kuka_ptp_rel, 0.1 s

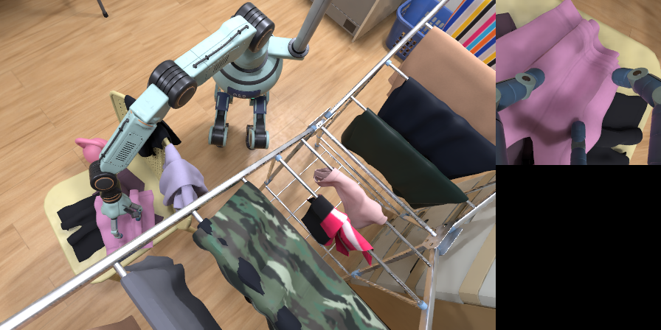R joints 38 64 49 41 41 -5, 634 -410 523, 45 4 -89, 48 -86 20, 79, tips 0 -48 147, 41 24 147, -41 24 147. Torso joints 6. Camera 745 -54 1552, -34 8 -94, -4 99 10

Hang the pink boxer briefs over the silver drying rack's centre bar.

PTP_REL {A1 -0.04, A2 0.31, A3 -0.16, A4 0.10, A5 -0.14, A6 -0.11}
